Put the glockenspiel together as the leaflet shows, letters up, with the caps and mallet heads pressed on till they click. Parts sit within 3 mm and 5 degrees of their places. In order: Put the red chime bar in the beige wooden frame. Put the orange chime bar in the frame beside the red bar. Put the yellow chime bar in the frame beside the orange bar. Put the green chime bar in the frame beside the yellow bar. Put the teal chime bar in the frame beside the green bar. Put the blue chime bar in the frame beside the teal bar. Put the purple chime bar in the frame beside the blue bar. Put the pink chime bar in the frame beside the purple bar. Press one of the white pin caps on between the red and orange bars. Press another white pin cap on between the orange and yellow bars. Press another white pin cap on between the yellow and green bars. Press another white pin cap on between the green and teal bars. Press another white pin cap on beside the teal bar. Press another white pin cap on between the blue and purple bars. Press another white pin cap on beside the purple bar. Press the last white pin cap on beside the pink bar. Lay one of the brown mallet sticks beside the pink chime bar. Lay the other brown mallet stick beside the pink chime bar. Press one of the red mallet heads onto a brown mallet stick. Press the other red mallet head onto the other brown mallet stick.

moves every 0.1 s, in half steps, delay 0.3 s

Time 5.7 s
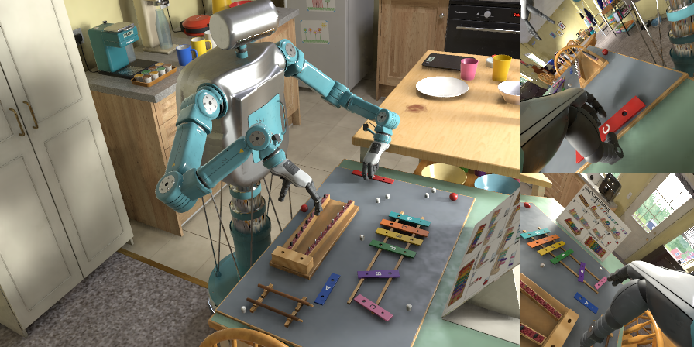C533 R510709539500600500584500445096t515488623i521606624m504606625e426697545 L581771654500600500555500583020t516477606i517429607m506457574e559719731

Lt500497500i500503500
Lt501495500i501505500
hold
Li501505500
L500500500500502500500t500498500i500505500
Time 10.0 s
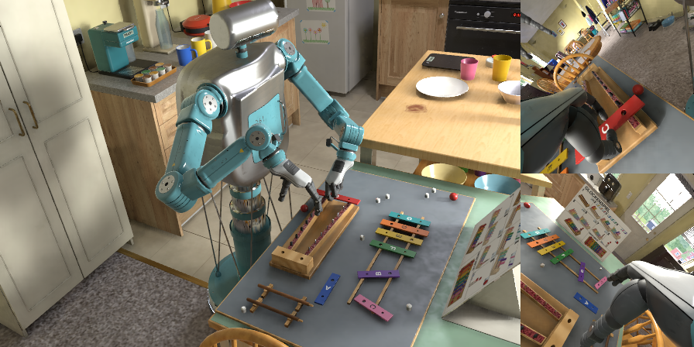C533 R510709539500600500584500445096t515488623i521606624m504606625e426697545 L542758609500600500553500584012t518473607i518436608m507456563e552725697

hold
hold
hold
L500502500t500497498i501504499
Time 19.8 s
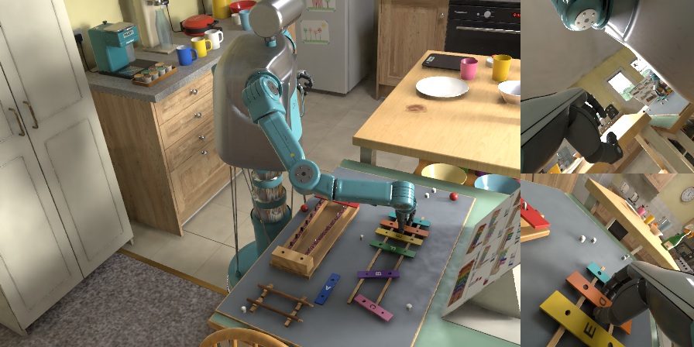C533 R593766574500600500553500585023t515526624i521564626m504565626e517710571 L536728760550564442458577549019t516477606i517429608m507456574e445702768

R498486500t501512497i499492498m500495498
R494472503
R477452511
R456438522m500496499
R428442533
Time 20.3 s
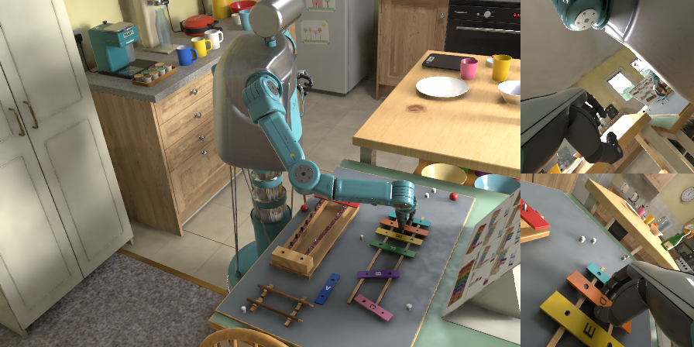C533 R593765574500600500553500585021t515528624i521564625m504565625e516710571 L536728760550564442458577549019t516477606i517429608m507456574e445702768

R405458544
R390478552
R386492555
R392498552
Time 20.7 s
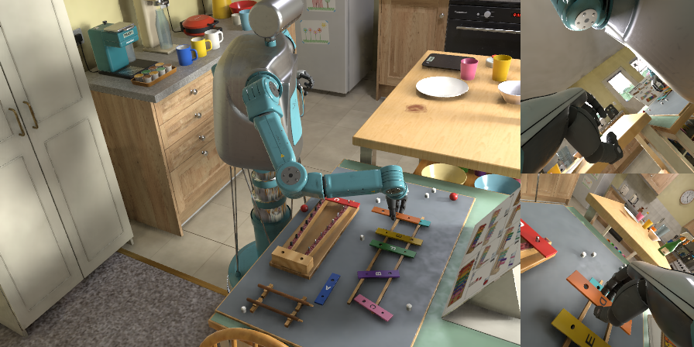C533 R584754579500600499553500585021t515528624i521564625m504565625e504708565 L536728760550564442458577549019t516477606i517429608m507456574e445702768

R400500551502498500500e412450487
R407500548e416474505
R411500544e418494519
R426502534e433506525
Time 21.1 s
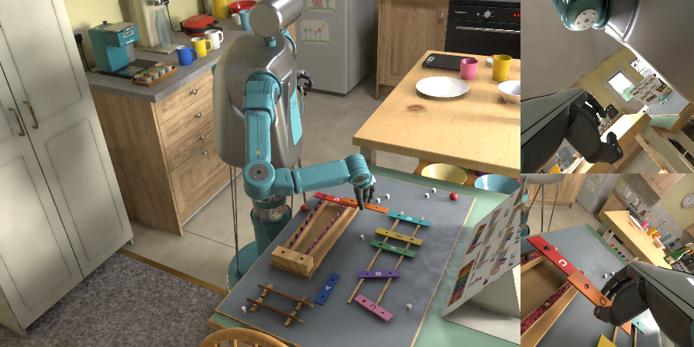C533 R561751590500600499553500585021t515528624i521564625m504565625e481699558 L536728760550564442458577549019t516477606i517429608m507456574e445702768

R448502523
R472500514
hold
hold
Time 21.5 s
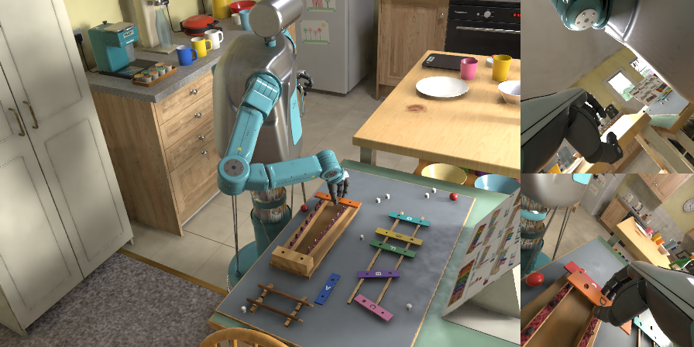C533 R542751599501600500552500585021t515528624i521564625m504565625e463696561 L536728760550564442458577549019t516477606i517429608m507456574e445702768

R500502500500500502500
hold
hold
Rt500512497
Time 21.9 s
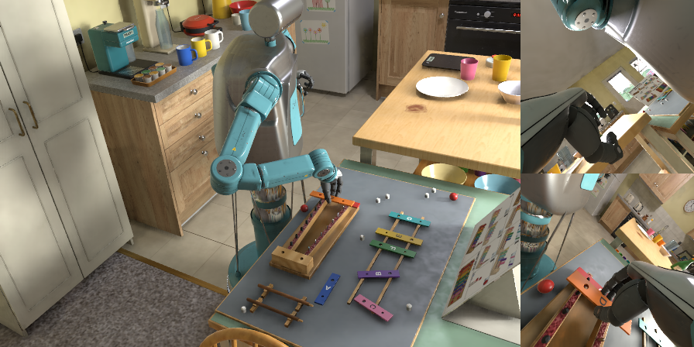C533 R539751600501600500552500585021t515528624i521564625m504565625e460697562 L536728760550564442458577549019t516477606i517429608m507456574e445702768

hold
R500508500500498500500
R500518500
R502518500500498500500
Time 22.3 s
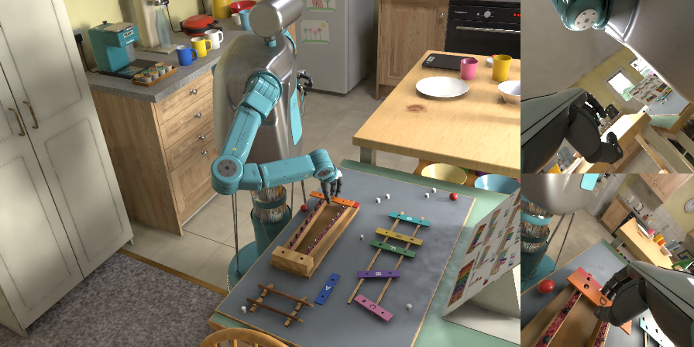C533 R539751600500600500552500585021t515528624i521564625m504565625e460697562 L536728760550564442458577549019t516477606i517429608m507456574e445702768

R502514500
R500510500
R500508500
R500508500
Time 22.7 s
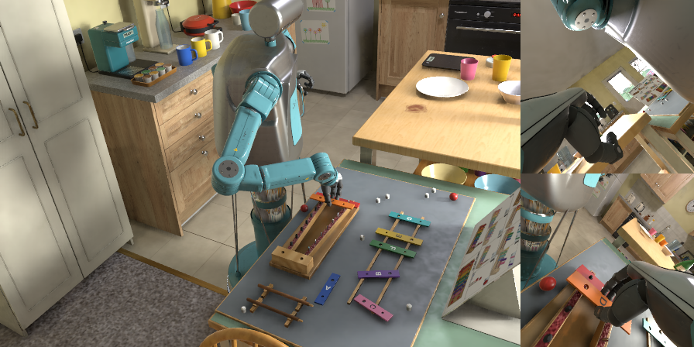C533 R539754600500600500551500586021t515528624i521564625m504565625e461697562 L536728760550564442458577549019t516477606i517429608m507456574e445702768

R500508500
R500510500
R500510500
R500506500
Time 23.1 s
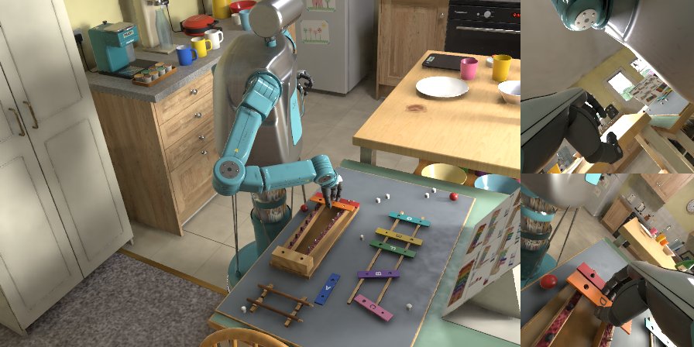C533 R539756600500600500551500586021t515528624i521564625m504565625e461698562 L536728760550564442458577549019t516477606i517429608m507456574e445702768

R500502500
hold
hold
Rt500506499i500496499m500498499
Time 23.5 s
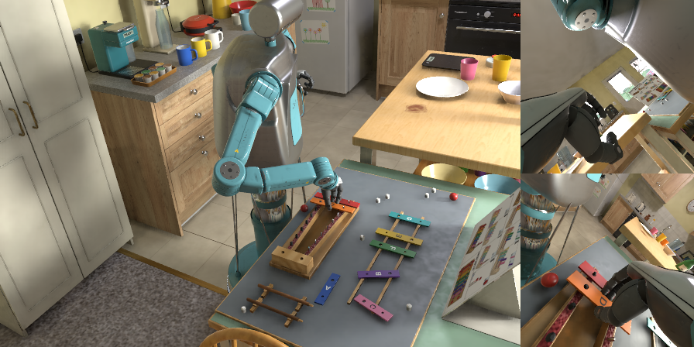C533 R539758600500600500551500586021t515528624i521564625m504565625e461699562 L536728760550564442458577549019t516477606i517429608m507456574e445702768

Rt500501500i500499500m500499500
Rt500499500i500501500m500501500
Rt500499500i500502500m500502500
Rt500498500i500503500m500503500
Rm500504500
Rt500499500
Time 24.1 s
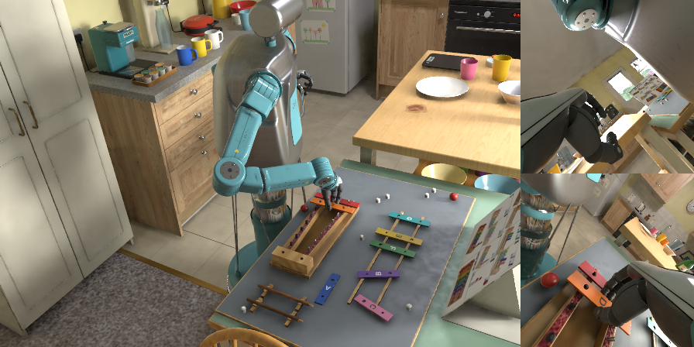C533 R539758600500600500551500586024t515526624i521565626m504565625e461699563 L536728760550564442458577549019t516477606i517429608m507456574e445702768

Rm500504501
Ri500502500
R500498500m500504501
R500490502
R500476502m500504501
R500464500i500501500m500502500
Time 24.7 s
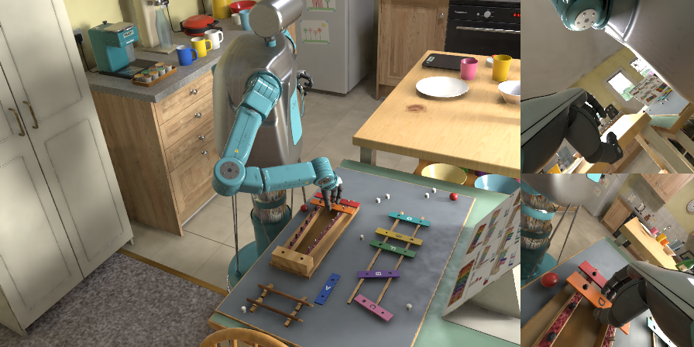C533 R539758600500600500551500586027t515525624i521567625m504567625e461698563 L536728760550564442458577549019t516477606i517429608m507456574e445702768

R500462500m500499500
R500470500t500499500m500499500
hold
hold
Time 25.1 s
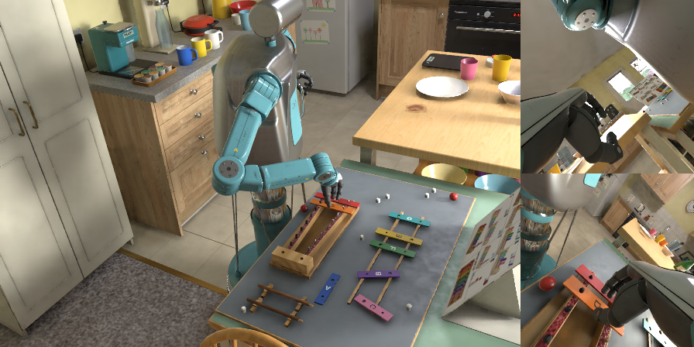C533 R539753601500600500551500586030t515525624i521569625m504571626e461697562 L536728760550564442458577549019t516477606i517429608m507456574e445702768

hold
Rt500499501i500502501m500499499
Rt500491502i499511502m500491494
Rt500479502i497521502m501481479
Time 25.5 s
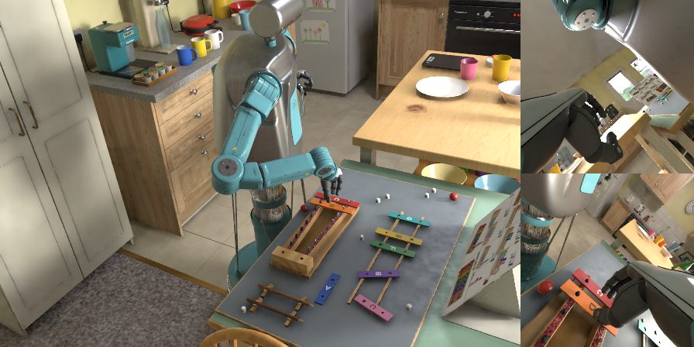C533 R539749601500600500551500586031t515524624i521570625m504570626e460696562 L536728760550564442458577549019t516477606i517429608m507456574e445702768

Rt501471499i496529498m502476461
Rt501474497i496523496m502484460
Rt500483497i497514497m501496476
Rt500492498m500498491
Rm500500495
